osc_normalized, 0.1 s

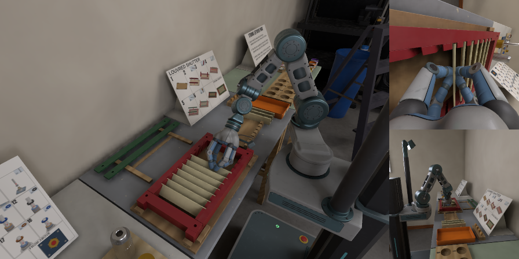R 362 181 44, 3 71 -70, 72 47 51, 7, tips 0 -13 156, 13 0 156, 0 13 156, -13 0 156. Base. Camera 84 774 696, 43 -68 -59, -84 -54 1

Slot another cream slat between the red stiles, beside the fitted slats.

[0.004, 0.003, -0.001, 0.000, 0.000, 0.000, 1.00, 0.000, 0.000, 0.000, 0.000, 0.000, 0.000, 0.000, 0.000, 0.000, 0.000, 0.000, 0.000, 0.000, 0.000, 0.000]
